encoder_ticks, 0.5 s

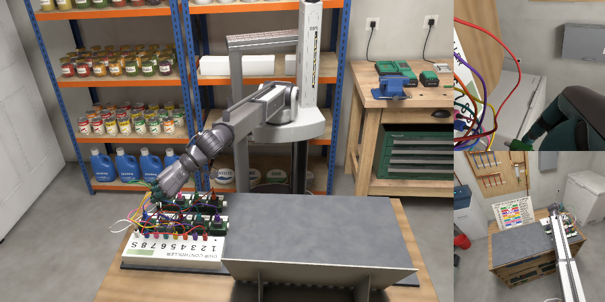R joints 27 102 286 -42 -56 -17, 765 -525 202, -28 -74 -60, 94 -35 -1, 0, tips 17 39 122, 16 60 122, 7 32 70, -8 29 64, -17 31 56. Torso joints 555. Base. Camera 1678 -335 925, -84 4 -54, 9 99 -7
2360,3210,286,1568,1407,1854,0,17,39,122,16,60,122,7,32,70,-8,29,64,-17,31,56,555,0,0,2048

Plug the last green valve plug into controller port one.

2252,3170,280,1460,1365,1977,0,20,70,104,23,25,105,7,32,70,-8,29,63,-17,31,57,555,0,0,2048
